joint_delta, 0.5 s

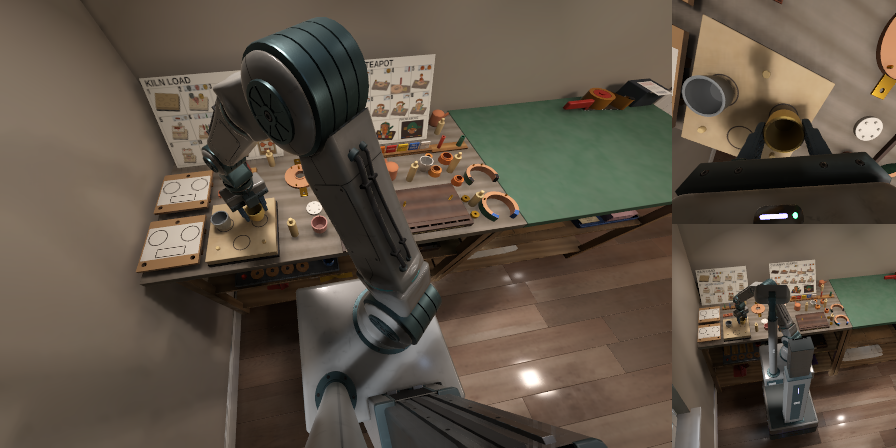R joints -39 26 4 109 -2 44 13, 413 317 924, 0 0 -100, 51 -86 0, 51. Torso joints 498. Base. Camera -10 139 1493, 51 -9 -86, -17 -99 0

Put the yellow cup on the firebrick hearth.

R499503501506500492502496 B500500500
